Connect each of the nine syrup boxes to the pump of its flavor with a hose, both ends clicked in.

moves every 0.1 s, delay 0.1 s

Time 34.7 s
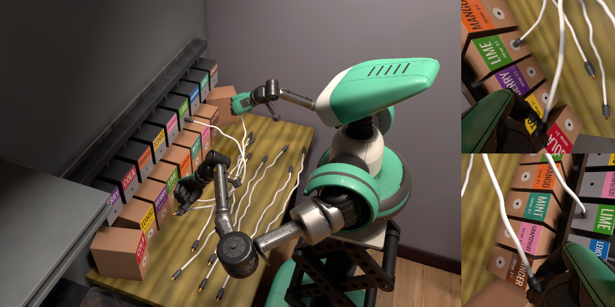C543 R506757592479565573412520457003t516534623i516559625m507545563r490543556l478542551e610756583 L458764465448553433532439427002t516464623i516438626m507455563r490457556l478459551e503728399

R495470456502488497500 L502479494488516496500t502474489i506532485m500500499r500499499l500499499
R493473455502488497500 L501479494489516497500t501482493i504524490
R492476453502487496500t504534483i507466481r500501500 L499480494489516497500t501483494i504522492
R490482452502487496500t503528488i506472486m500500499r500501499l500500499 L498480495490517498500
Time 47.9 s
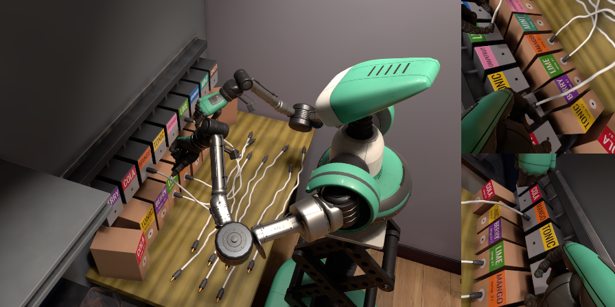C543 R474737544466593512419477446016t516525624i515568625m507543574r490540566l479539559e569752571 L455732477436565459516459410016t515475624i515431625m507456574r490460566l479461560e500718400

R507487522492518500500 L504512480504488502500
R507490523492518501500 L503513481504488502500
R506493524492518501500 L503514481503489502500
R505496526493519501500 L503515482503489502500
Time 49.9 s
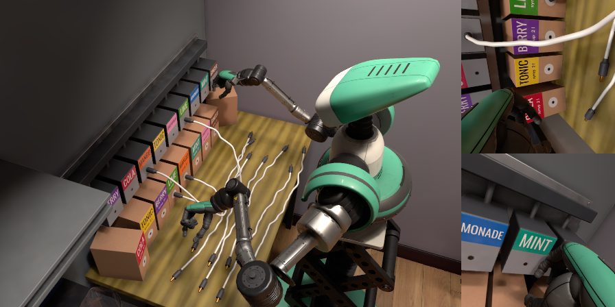C543 R486748612457590510443464574016t516525624i515568625m507543574r490540566l479539559e588764571 L467774446463568436580489441016t515475624i515431625m507456574r490460566l479461560e516730379

R509520544496516505500 L515528502502492504500
R508520544496516505500 L516527504502492504500
R508520545496515505500 L518527507501492504500
R506518544496514505500 L518526510501493503500
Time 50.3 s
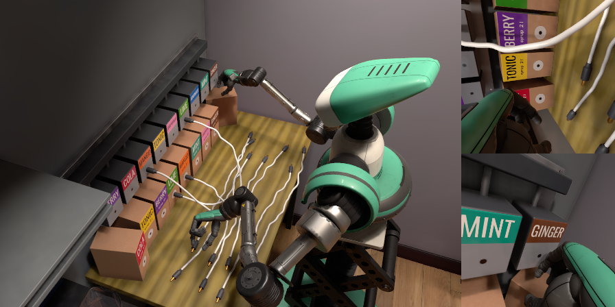C543 R490756630453587514463466586016t516525624i515568625m507543574r490540566l479539559e589765570 L474785447467567434587495451016t515475624i515431625m507456574r490460566l479461560e516737382

R506518542497513505500 L518524513501493503500
R504515536497511504500 L517520514501494503500
R503512529498509503500 L514516513501495502500
R502507519499506502500 L510510509501497501500
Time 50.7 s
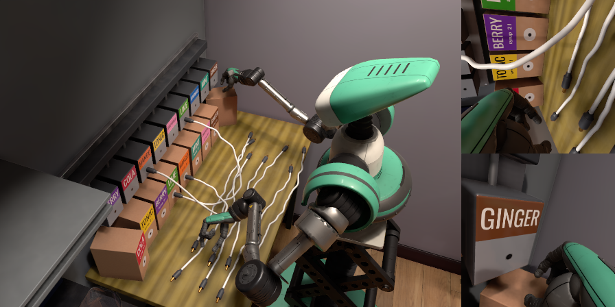C543 R492763646451585517480469593016t516525624i515568625m507543574r490540566l479539559e586764570 L481795452470567432591499459016t515475624i515431625m507456574r490460566l479461560e516747390

R501503508500503501500
hold
L500500500
hold
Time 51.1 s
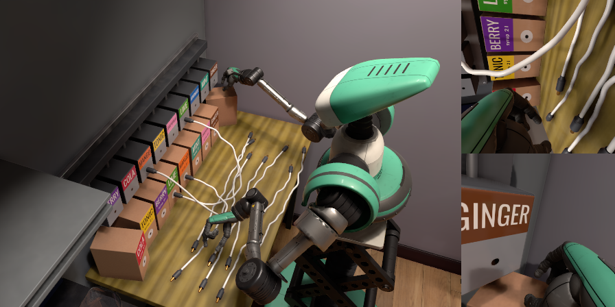C543 R492765650450585519484469594016t516525624i515568625m507543574r490540566l479539559e585763570 L482797454471567432592500461016t515475624i515431625m507456574r490460566l479461560e517749393

hold
Rt499496501i500506501m499500504r500500501
R500499500t499485502i500516502m499504521r500497512l501498505
Rt499473501i500529500m498525542r498512540l501501526
Rt500469498i503528498m497549543r496547553l497524546
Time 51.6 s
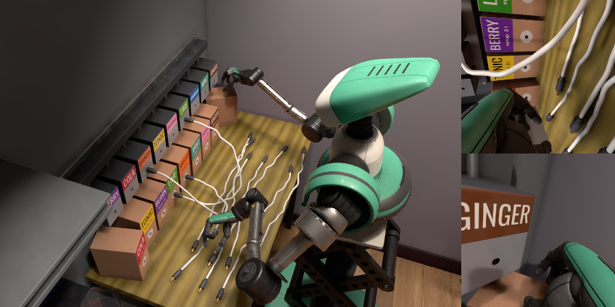C543 R492765650450585519484469594025t515519625i515576627m506543582r490539570l479538561e585763570 L482797454471567432592500461016t515475624i515431625m507456574r490460566l479461560e517750393

Rt501478497i506520497m499556526r497564538l491559537
Rm500533508r499551513l492561514
Rt500496499m501518500r501521499l497535497
Rr501509498l501512495
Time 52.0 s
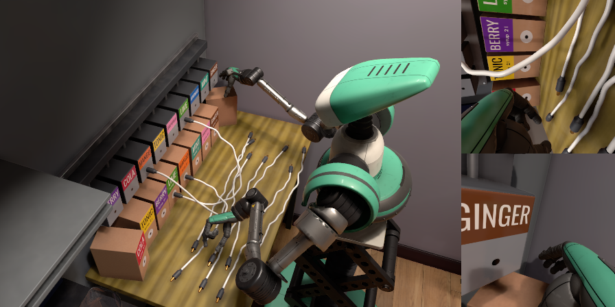C543 R492765650450585519484469594096t515489623i520605624m504599626r487598623l472590608e585763570 L482797454471567432592500460016t515475624i515431625m507456574r490460566l479461560e517750393

Rl501506497
R500501500m500501500r500503500
R501508503
R502517506
